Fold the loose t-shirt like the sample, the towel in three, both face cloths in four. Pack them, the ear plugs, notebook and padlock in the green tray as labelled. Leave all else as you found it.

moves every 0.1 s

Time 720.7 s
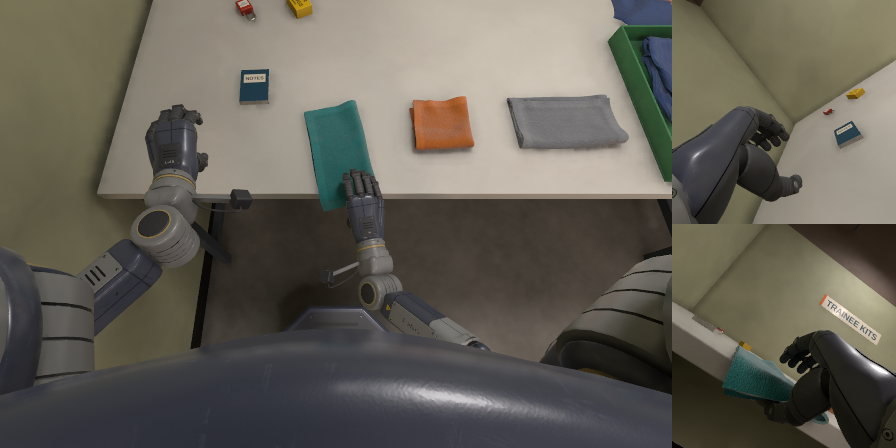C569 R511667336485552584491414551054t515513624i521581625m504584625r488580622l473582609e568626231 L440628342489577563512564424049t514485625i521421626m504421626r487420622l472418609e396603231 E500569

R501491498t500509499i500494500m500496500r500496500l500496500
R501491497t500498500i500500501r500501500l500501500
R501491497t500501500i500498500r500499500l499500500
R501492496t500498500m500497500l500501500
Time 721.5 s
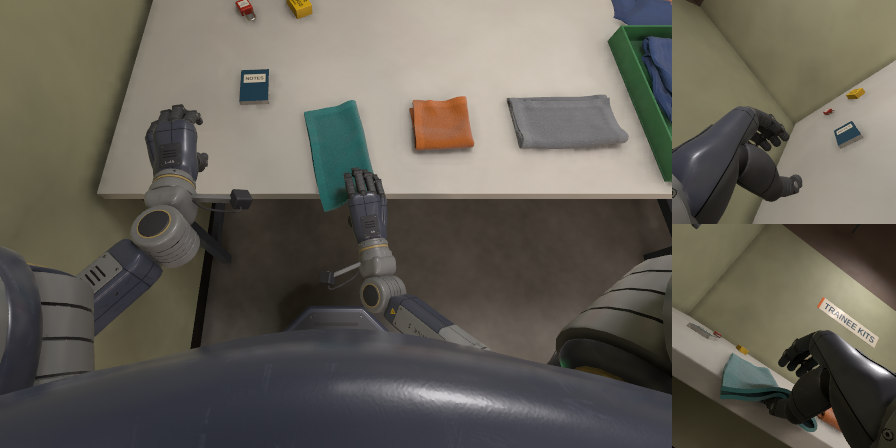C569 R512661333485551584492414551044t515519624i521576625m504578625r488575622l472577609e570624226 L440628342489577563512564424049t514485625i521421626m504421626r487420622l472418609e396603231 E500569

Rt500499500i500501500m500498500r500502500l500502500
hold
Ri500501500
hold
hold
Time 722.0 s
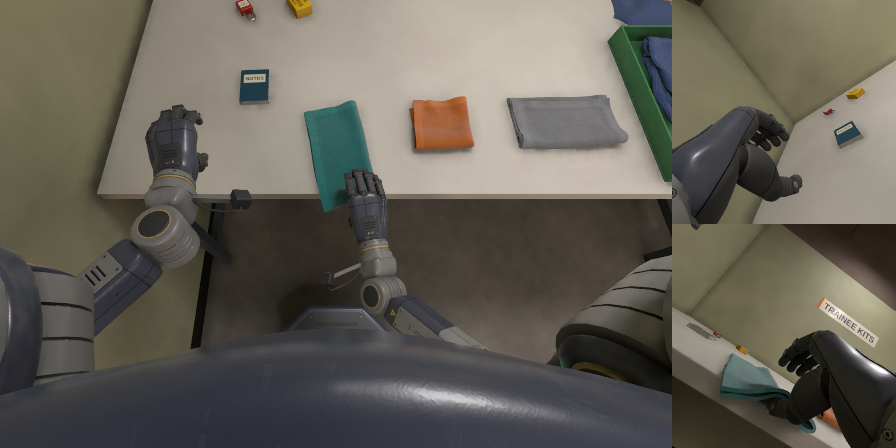C569 R512661333485551584492414551044t515518624i521576625m504576625r488577622l472579609e570624226 L440628342489577563512564424049t514485625i521421626m504421626r487420622l472418609e396603231 E500569

R500500499t500501500r500496500l500496500
R500501498t500507500i500497500m500499500r500494500l500494500
R501501498t500503500m500497500r500497500l500497500
R501502498t500505500m500498500r500497500l500497500
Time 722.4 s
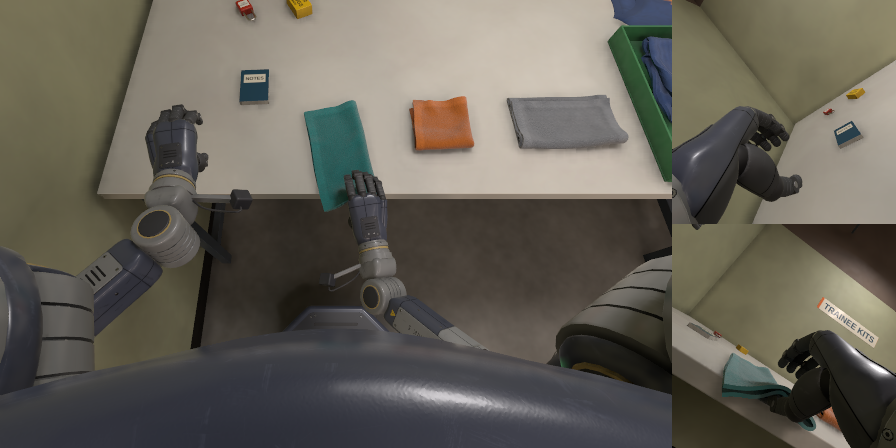C569 R512662333485551585492414551038t515522624i521574625m504574625r488572622l472574609e570624226 L440628342489577563512564424049t514485625i521421626m504421626r487420622l472418609e396603231 E500569

R501502498t501512497i500493499m500496499r500497500l500497500
R500501498t500504500i500495500m500495500r500495500l500495500
R500501498t500502500i500496500
R501502498t499499502i500497501m500496501r500495500l500495500
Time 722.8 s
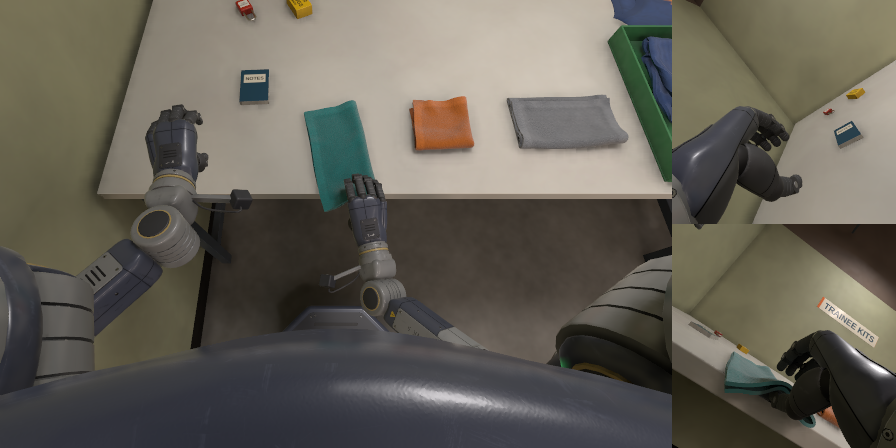C569 R512663332485551584492414551027t515527624i521568625m504569625r488567622l472570609e570624226 L440628342489577563512564424049t514485625i521421626m504421626r487420622l472418609e396603231 E500569

R501501498t500502500i500496500m500496500
R501501498t500503500i500495500m500495500r500496500l500495500
R501502498t500504500i500495500m500495500r500497500
R500502498i500495500m500495500r500496500l500496500
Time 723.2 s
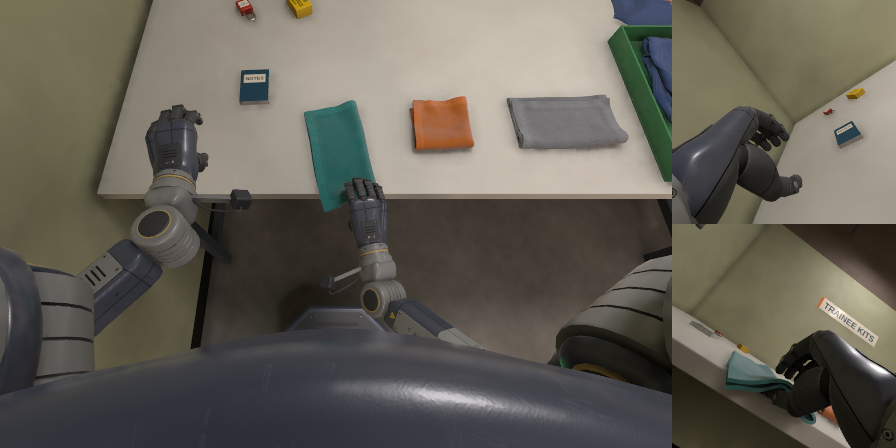C569 R512663332485551585492414551018t515530624i521562625m504564625r488563622l472564609e570624226 L440628342489577563512564424049t514485625i521421626m504421626r487420622l472418609e396603231 E500569

R500501498t500504500i500496500m500495500
R501501498t500503499m500499499r500495500l500495500
R501502498t501512497i500494498m500497499r500495500l500495500
R501502498t500504500i500495500m500496500r500494500l501494500
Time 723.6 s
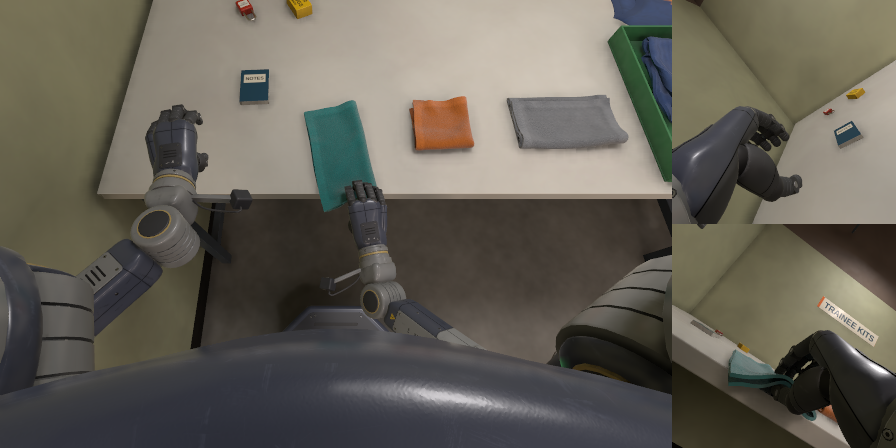C569 R512664331485551584492414551006t516538623i521557625m504560624r488557622l472558609e570624226 L440628342489577563512564424049t514485625i521421626m504421626r487420622l472418609e396603231 E500569

R500501498m500497501r500494500l501494500
R500501498t499501501i500496500m500496500r500494500l500495500
Rt500504500i500494500m500495500r500494499l500495500
R501500499t500505500i500494500m500495500r500495499l500495500
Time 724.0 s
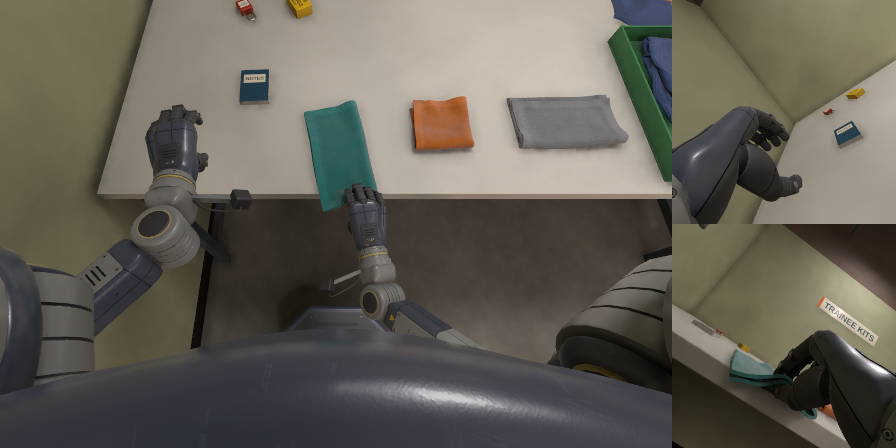C569 R512665331485551584492414551004t515536625i521555627m504555625r488549622l472552609e570624226 L440628342489577563512564424049t514485625i521421626m504421626r487420622l472418609e396603231 E500569

Rt500507499i500492498m500495500
Rt500504499i500492497m500494499
Ri500495498m500493499
Rt501511497i499494498m500497498
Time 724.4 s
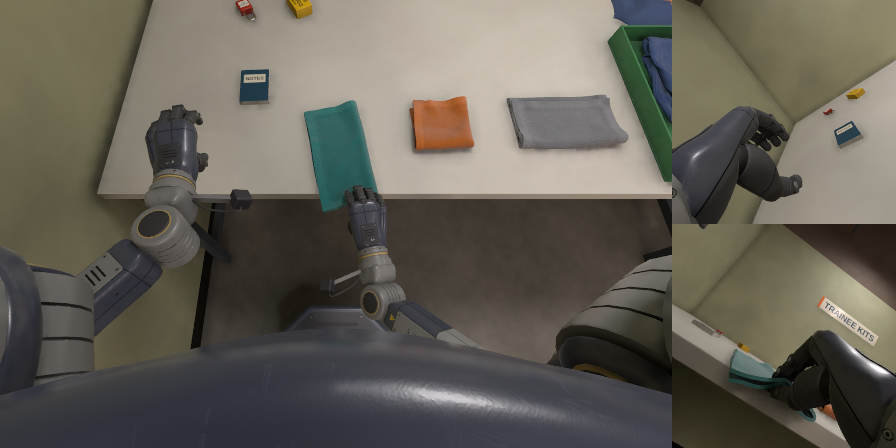C569 R512665331485551584492414551003t515533626i522550626m504550626r488547621l472549609e570624226 L440628342489577563512564424049t514485625i521421626m504421626r487420622l472418609e396603231 E500569

Rt502523493i498490496m501496497
Rt503533487i498484493m501493496
Rt504536485i498482492m501492496
hold
hold
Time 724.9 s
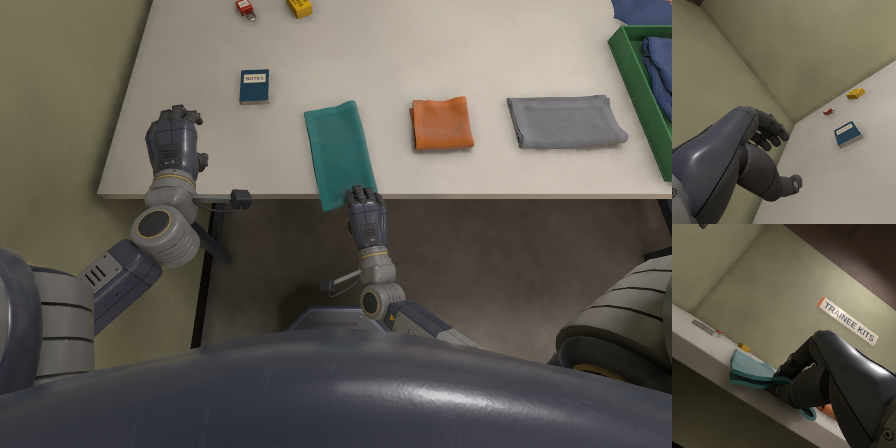C569 R512665331485551584492414551001t514536626i521552626m504551626r488547621l472549609e570624226 L440628342489577563512564424049t514485625i521421626m504421626r487420622l472418609e396603231 E500569

hold
Rm500491495
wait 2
R500496501499500499500
R500493503497500499500
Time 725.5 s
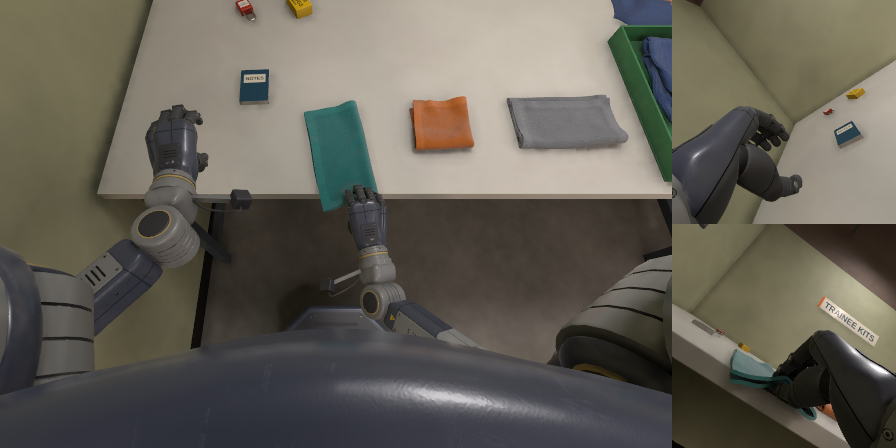C569 R512664331486552584491415551000t514536625i521552626m503551626r488547621l472549609e570624226 L440628342489577563512564424049t514485625i521421626m504421626r487420622l472418609e396603231 E500569

R500489505494500499500
R500486506492500498500
R499486507492499498500
R499486508492499499500
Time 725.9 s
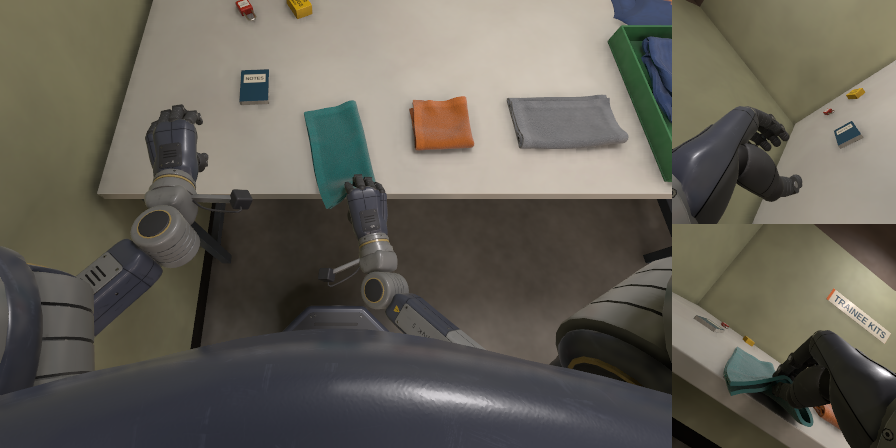C569 R512660334487561578489421560000t514536626i521552626m503551626r488547621l472549609e570623223 L440628342489577563512564424049t514485625i521421626m504421626r487420622l472418609e396603231 E500569

R499486509492500499500
R499488509492500498500
R499488510491500498500
R498488510491500498500
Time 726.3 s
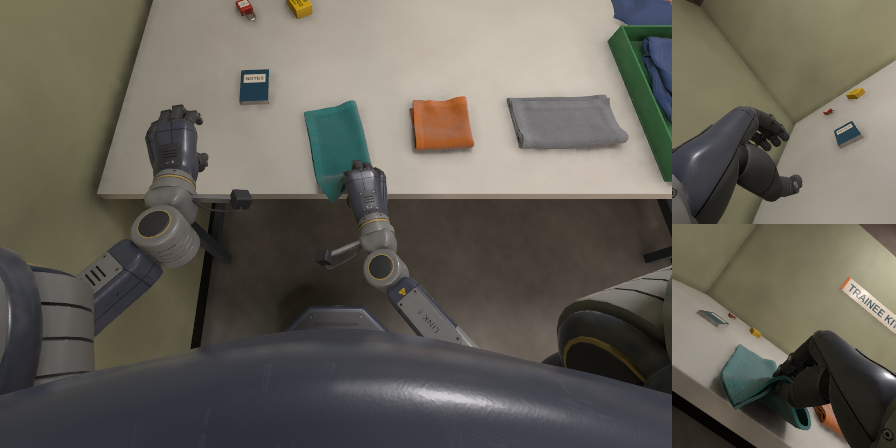C569 R511655338488571569487430570000t514536626i521552626m503551625r488547621l472549609e564623221 L440628342489577563512564424049t514485625i521421626m504421626r487420622l472418609e396603231 E500569

R498489510492500498500e475502498
R499490511492500499500e480503504
R499489512492500499500e494505514
R498490512491500498500
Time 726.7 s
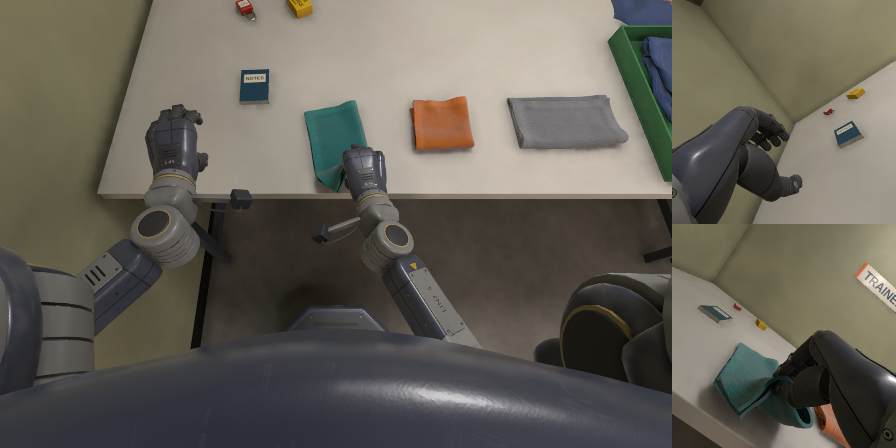C569 R510650343490579560486439578000t514536626i521552626m503551625r488547621l472549609e557625223 L440628342489577564512564424049t514485625i521421626m504421626r487420622l472418609e396603231 E500569

R498493512490500498500
R498493513490500498500
R497493513490500498500
R497493513490500498500
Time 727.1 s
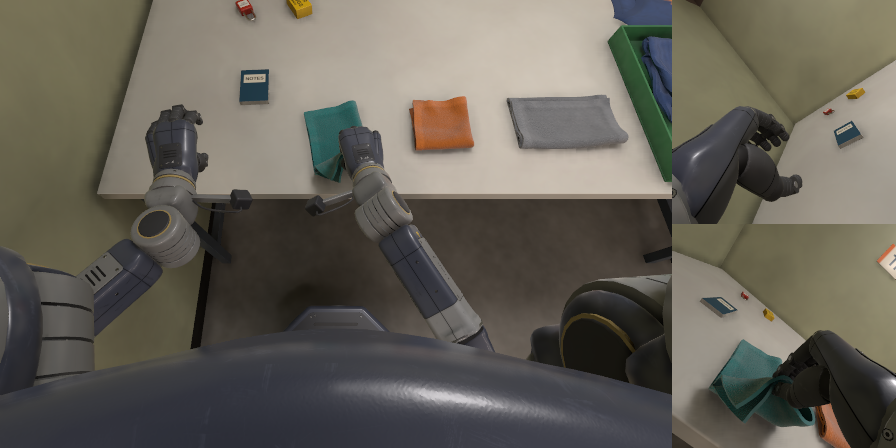C569 R509647349492588547485452586000t514536626i521551626m503551625r488547621l472549609e558628236 L440628342489577563512564424049t514485625i521421626m504421626r487420622l472418609e396603231 E500569

R498493514489500498500
R498493514489500498500
R497494515490500498500
R497495515490500498500
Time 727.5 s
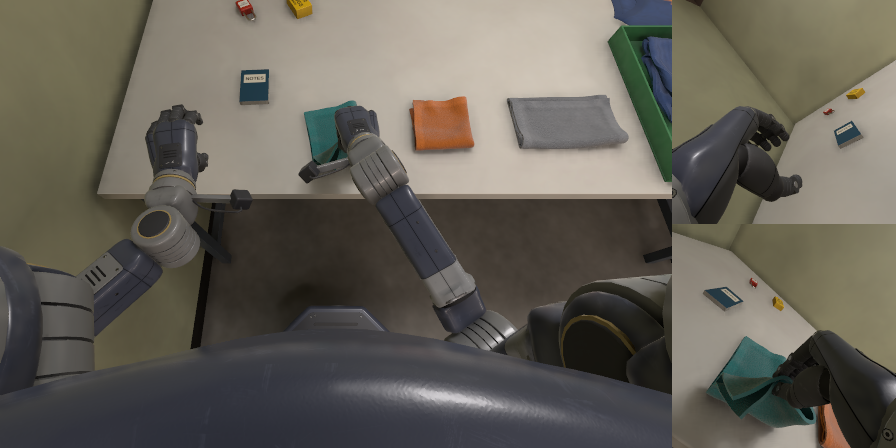C569 R508645355495594533483467593000t514536626i521551626m503551625r488547621l472549609e557629252 L440628342489577563512564424049t514485625i521421626m504421626r487420622l472418609e396603231 E500569

R498496515490500498500
R498497515490500499500
R498499515490500499500
R498500515491500498500
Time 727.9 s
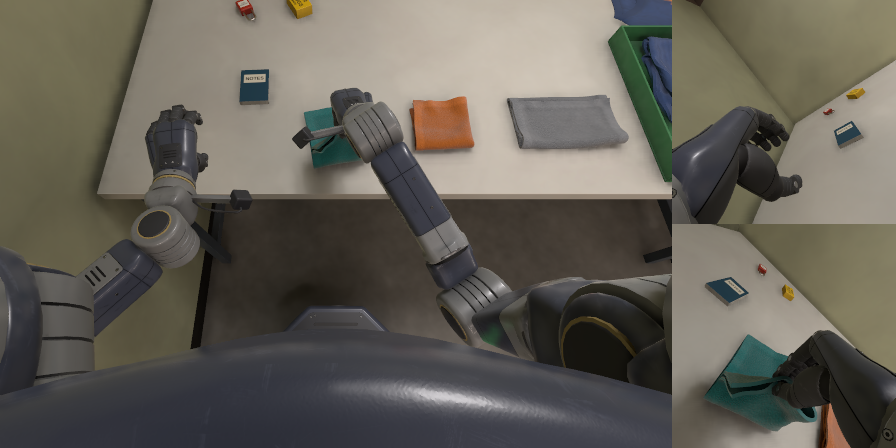C569 R506645361497598517483482597000t514536626i521551626m503551625r488547621l472549609e556626267 L440628342489577563512564424049t514485625i521421626m504421626r487420622l472418609e396603231 E500569

R498501515491500498500
R498502515491500499500
R498502515491500499500
R498503514491500498500
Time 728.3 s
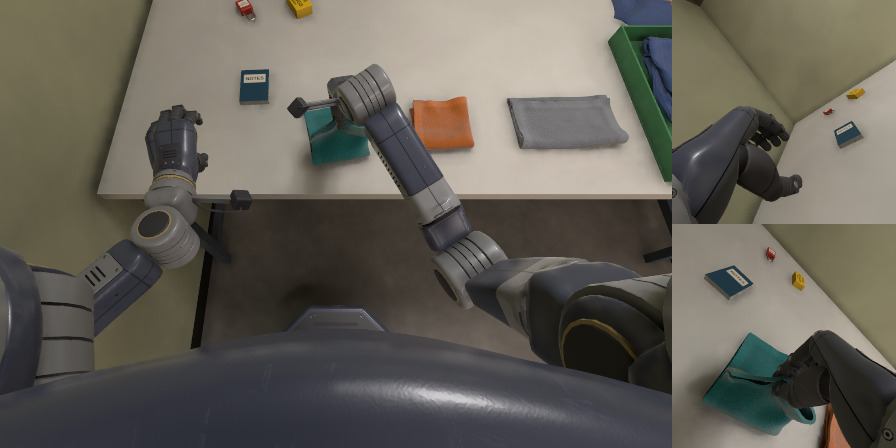C569 R505646368500600503482497598000t514536626i521551626m503550625r488547621l472549609e553622280 L440628342489577563512564424049t514485625i521421626m504421626r487420622l472418609e396602230 E500569

R498504514492500498500
R498505514492500499500
R498505512493500499500
R499506511495500499500
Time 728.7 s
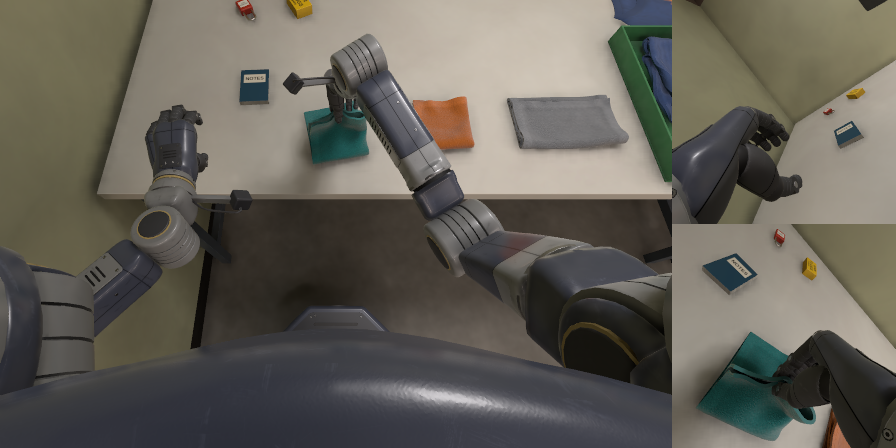C569 R504648374502600491482510598000t514536626i521551626m503550625r488547621l472549609e550616290 L440628342489577563512564424049t514485625i521421626m504421626r487420622l472418609e396602230 E500569

R499508511495500499500
R498509511495500499500
R499508510496500499500
R500506507497500500500
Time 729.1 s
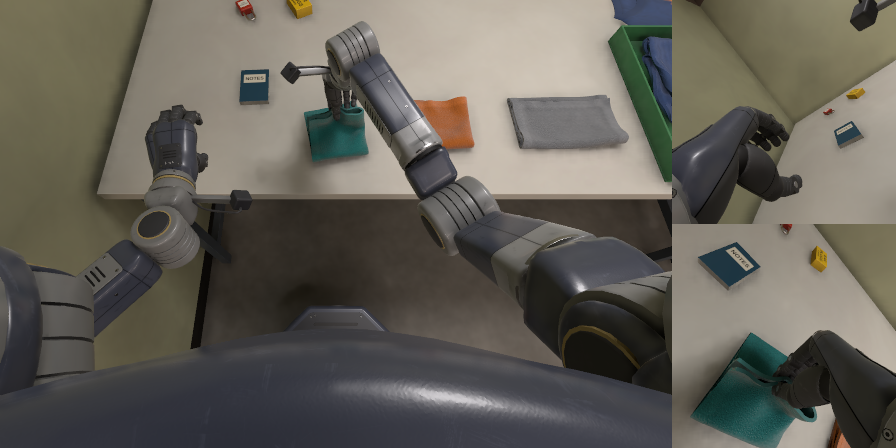C569 R504652378504598483482517597000t514536626i521551626m503550625r488547621l472549609e548611296 L440628342489577563512564424049t514485625i521421626m504421626r487420622l472418609e396602230 E500569

R500503503
hold
R501500499
hold
hold
